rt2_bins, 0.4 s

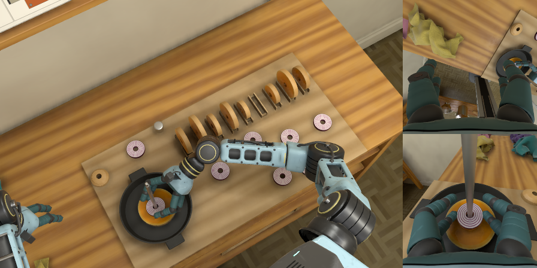R 483 -51 66, 17 87 -45, 98 -19 0, 44, tips 19 -30 131, 19 30 131, -19 31 131, -19 -32 131. L 596 203 293, 0 0 -100, 0 -100 0, 112, tips 19 66 131, 19 -66 131, -19 -66 131, -19 66 131. Base. Camera 145 127 1408, 25 -29 -92, -78 -62 -2

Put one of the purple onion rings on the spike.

0 128 127 128 128 128 128 154 128 128 128 128 128 128 128 127 127 128 130 127 128 128 128 128 128 128 0 128 128 128 128 128 128 128 128 128 128 128 128 128 128 128
